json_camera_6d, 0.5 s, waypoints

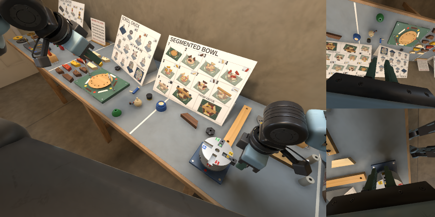R 249 169 453, 0 67 74, -62 58 -53, 21. L -227 -167 472, 19 15 97, -79 -56 25, 21. Base. Head 19 48. Camera 554, 0 -67 -74
{"right": {"position": [0.249, 0.169, 0.453], "rotation": [0.783, 0.461, -0.417, -0.622, 0.581, -0.526], "gripper": 0.021}, "left": {"position": [-0.227, -0.167, 0.472], "rotation": [-0.578, 0.816, -0.014, -0.793, -0.558, 0.246], "gripper": 0.021}, "base": [0.000, 0.000, 0.000], "head": [0.323, 0.837]}

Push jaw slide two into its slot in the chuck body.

{"right": {"position": [0.240, 0.156, 0.464], "rotation": [0.784, 0.460, -0.418, -0.621, 0.581, -0.526], "gripper": 0.021}, "left": {"position": [-0.227, -0.167, 0.473], "rotation": [-0.578, 0.816, -0.014, -0.793, -0.558, 0.246], "gripper": 0.021}, "base": [0.000, 0.000, 0.000], "head": [0.321, 0.837]}
